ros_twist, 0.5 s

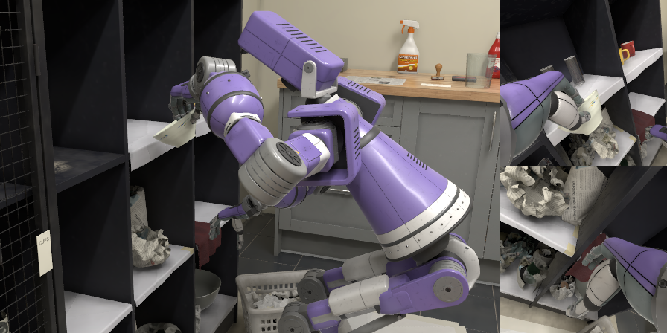R 444 -91 539, 15 -5 -99, 97 -17 16, 80, tips 15 -1 124, 21 94 126, 4 94 125, -12 95 122. L 424 194 972, 20 -42 -89, -84 40 -37, 0, tips 17 -46 122, 18 -60 126, 3 -54 125, -12 -56 120. Camera -151 1439 1245, 31 -91 -27, -94 -33 2

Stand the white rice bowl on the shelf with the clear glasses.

right_twist: {linear: {x: 0.087, y: 0.137, z: 0.109}, angular: {x: 0.02, y: -0.14, z: 0.25}}
right_gripper: {position: 0.078}
right_thumb: {thumb_x: 0.000, thumb_y: 0.002, thumb_z: 0.000}
right_index: {index_x: 0.000, index_y: -0.002, index_z: 0.001}
right_middle: {middle_x: 0.000, middle_y: -0.003, middle_z: 0.001}
right_ring: {ring_x: 0.000, ring_y: -0.002, ring_z: 0.000}
left_twist: {linear: {x: 0.057, y: -0.015, z: 0.034}, angular: {x: 0.28, y: -0.64, z: -0.16}}
left_gripper: {position: 0.000}
left_thumb: {thumb_x: 0.000, thumb_y: 0.000, thumb_z: 0.000}
left_index: {index_x: 0.000, index_y: 0.000, index_z: 0.000}
left_middle: {middle_x: 0.000, middle_y: 0.000, middle_z: 0.000}
left_ring: {ring_x: 0.000, ring_y: 0.000, ring_z: 0.000}
